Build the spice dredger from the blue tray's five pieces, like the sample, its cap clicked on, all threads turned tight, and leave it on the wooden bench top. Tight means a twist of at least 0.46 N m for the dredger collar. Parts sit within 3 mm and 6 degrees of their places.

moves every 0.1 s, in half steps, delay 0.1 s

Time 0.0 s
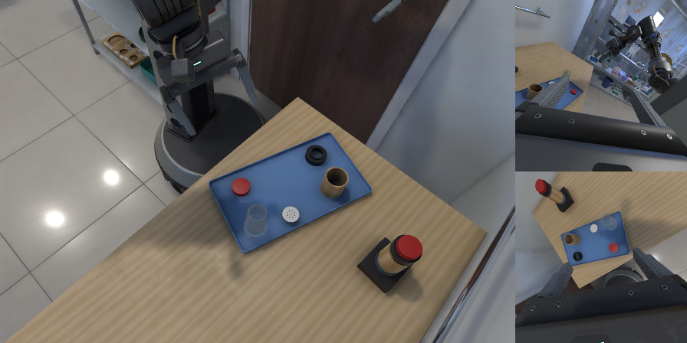C560 R491623347538590478413527459110e405552353 L556611418431507428430467564110e590649508

hold
B501500495
B505500483
L500500500 B510500466
R499502498 L499500496 B514499451
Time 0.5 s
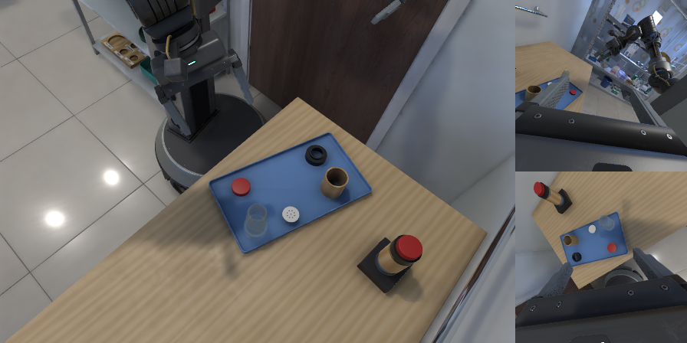C560 R488623346537590477412527462110e403552354 L555611415429507430432467566110e590649505

B518499438
R497500497 L497500495 B520499431
B522499427
R498498501 B521499426
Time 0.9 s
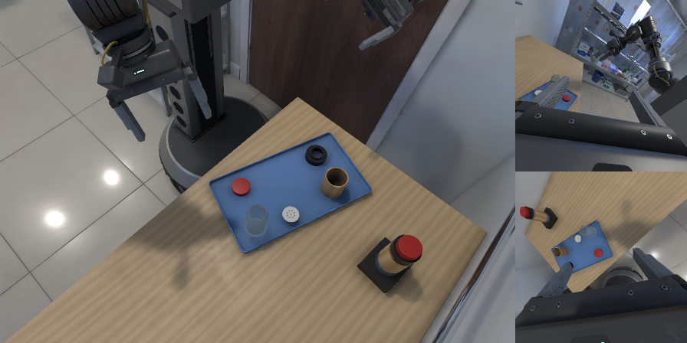C560 R465623339532590470406527481110e383552366 L544611393416507446447467578110e598649473

B519499433
R499500502 B517499442
B513499457
L501500502 B508500473
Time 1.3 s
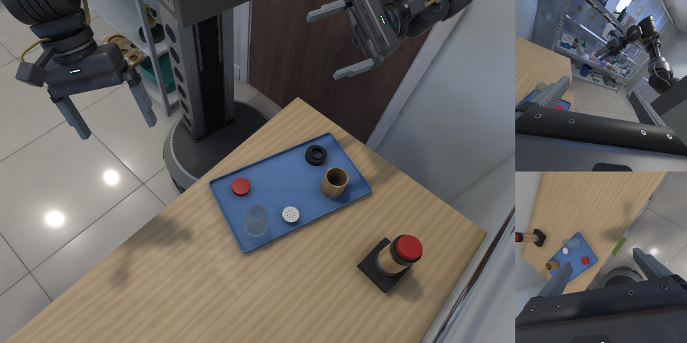C560 R445624337526590465404527497110e369553377 L533611377408507461461467586110e599649447

R504498501
R505498504 L505498505
R503498503 L503498505
hold
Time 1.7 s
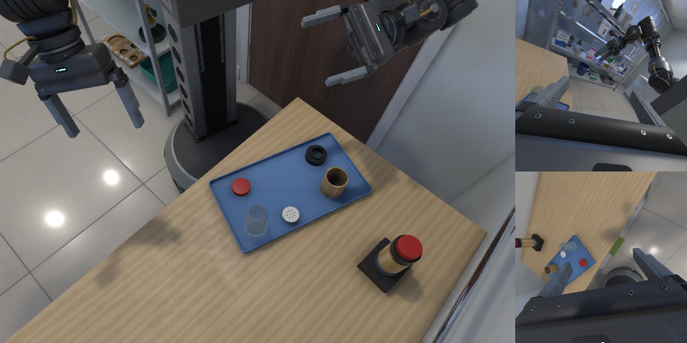C560 R444623338526590465404527498110e368552379 L532611376408507463462467587110e599649444

hold
hold
hold
hold
